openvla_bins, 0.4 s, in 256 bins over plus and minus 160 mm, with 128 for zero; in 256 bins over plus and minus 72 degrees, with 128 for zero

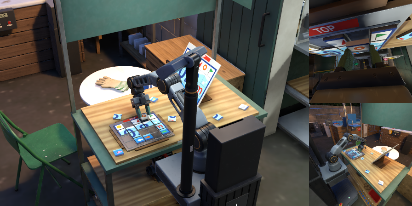R -58 63 2266, 28 96 2, 89 -26 38, 45. Base. Camera 1419, -1 -82 -57

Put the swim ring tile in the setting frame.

129 136 134 128 128 128 97 128 128 128
